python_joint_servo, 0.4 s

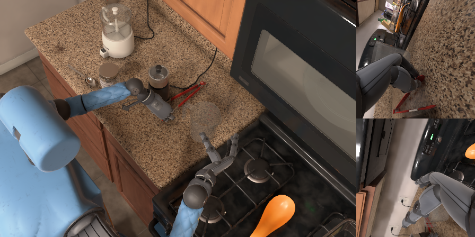R joints 15 24 -6 128 29 -50 117, 536 -186 330, 55 82 15, 81 -47 -36, 96, tips 17 -13 122, 29 106 123, 6 107 125, -18 107 121. L joints 34 18 -28 81 50 -61 -70, 589 140 24, 46 7 -88, -15 99 0, 0, tips 17 -36 124, 24 -52 125, 6 -52 125, -13 -42 56. Torso joints 486. Camera -52 -607 1484, 38 40 -83, 77 -64 4
right.servo_j([0.258, 0.427, -0.105, 2.240, 0.513, -0.866, 2.046])
right.gripper.move(0.096)
right.move_thumb(0.017, -0.013, 0.122)
right.move_index(0.029, 0.106, 0.123)
right.move_middle(0.006, 0.107, 0.125)
right.move_ring(-0.018, 0.107, 0.121)
left.servo_j([0.589, 0.317, -0.494, 1.411, 0.873, -1.073, -1.230])
left.gripper.move(0.000)
left.move_thumb(0.017, -0.036, 0.124)
left.move_index(0.024, -0.052, 0.125)
left.move_middle(0.006, -0.052, 0.125)
left.move_ring(-0.013, -0.042, 0.056)
torso.move(0.486)

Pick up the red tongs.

right.servo_j([0.256, 0.427, -0.105, 2.240, 0.512, -0.864, 2.045])
left.servo_j([0.492, 0.338, -0.478, 1.580, 0.813, -1.113, -1.150])
left.move_thumb(0.019, -0.052, 0.118)
left.move_index(0.023, -0.044, 0.121)
left.move_middle(0.006, -0.046, 0.121)
